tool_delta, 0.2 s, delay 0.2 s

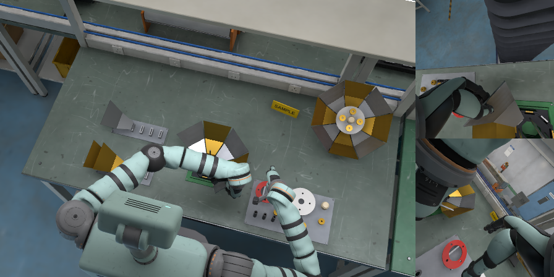R 200 1516 500, 0 100 0, 1 0 100, 81, tips 13 -10 103, 17 85 106, 3 88 105. L 51 1566 517, -33 76 56, -38 -65 66, 0, tips 12 -34 104, 20 -45 105, 5 -45 105. Base. Camera 1718, -1 91 41, 100 1 0

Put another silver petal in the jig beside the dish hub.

R500500500t500500500i500503499 L500495507500499500500t500491496i499503499m500503498 B500500500
